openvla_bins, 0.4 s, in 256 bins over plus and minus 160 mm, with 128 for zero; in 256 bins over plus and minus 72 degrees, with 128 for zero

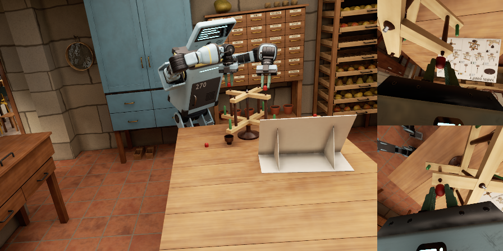R 253 -260 1794, 10 93 35, 91 5 -41, 22. L 436 -223 1640, -13 97 -19, 92 5 -40, 22. Base. Camera 1567, -11 -93 -36

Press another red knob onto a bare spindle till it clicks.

134 139 138 130 128 125 0 129 142 125 129 128 128 0 128 128 128
